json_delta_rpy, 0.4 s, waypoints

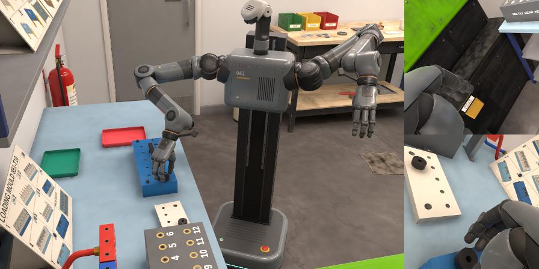R 561 -252 83, 0 0 -100, 97 -23 0, 40, tips 17 19 124, 26 76 125, 6 75 125, -13 40 66. L 424 404 330, -1 0 -100, -100 -7 1, 96, tips 17 13 122, 29 -106 123, 6 -107 125, -18 -107 121. Base. Camera 1756 254 928, -85 -26 -46, -29 96 1

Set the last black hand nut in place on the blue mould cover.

{"right": {"position": {"x": 19.2, "y": 7.3, "z": 34.4}, "rotation": {"roll": 0.0, "pitch": -0.1, "yaw": 2.2}, "thumb": {"thumb_x": -0.1, "thumb_y": 0.1, "thumb_z": 0.0}, "index": {"index_x": 0.4, "index_y": 0.2, "index_z": 0.0}, "middle": {"middle_x": 0.0, "middle_y": 0.1, "middle_z": 0.0}, "ring": {"ring_x": -0.2, "ring_y": 0.0, "ring_z": 0.1}}, "left": {"position": {"x": -0.1, "y": 0.1, "z": 0.0}}}
